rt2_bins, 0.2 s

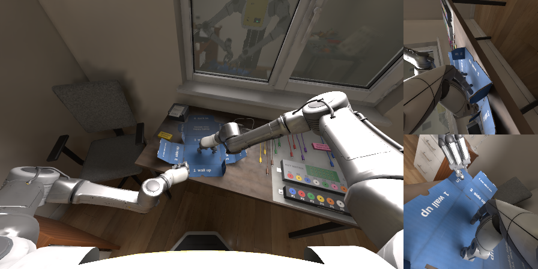R 594 -28 18, 15 0 -99, 6 100 1, 41, tips 12 10 134, 16 87 135, 7 47 78, -11 44 69. L 478 112 59, 83 17 -54, -13 99 10, 13, tips 15 -29 134, 17 -71 136, 7 -47 80, -11 -44 71. Base. Head 0 49. Camera 130 1 707, 66 0 -75, 0 -100 0

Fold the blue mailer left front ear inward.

0 128 128 128 128 128 128 191 128 131 128 129 124 128 128 128 126 128 128 126 128 128 128 128 128 128 234 128 127 128 128 130 128 128 128 128 128 128 128 128 128 128 128 128
